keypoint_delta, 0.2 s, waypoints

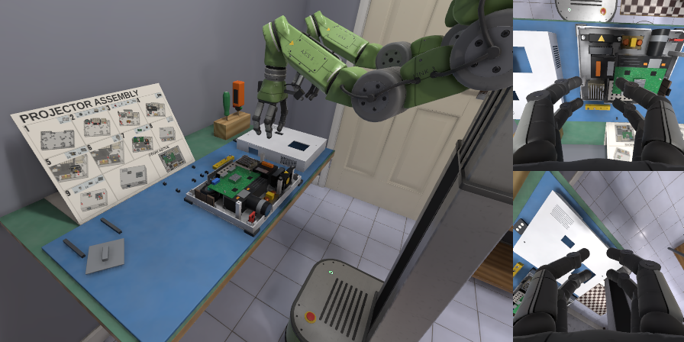R 216 293 1064, 0 100 0, 96 0 28, 23, tips 18 -20 147, 18 20 146, -18 20 146, -18 -19 146. L 59 310 736, -1 100 0, -53 0 -85, 47, tips 18 32 146, 18 -32 147, -18 -32 146, -18 31 146. Base. Camera 506, 3 53 85, 100 -6 0

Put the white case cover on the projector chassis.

R499500500496500499505500501t500500500i500500500m500500500r500500500 L499500500503500504499500496t500501500i500500500m500501500r500500500 B492452500
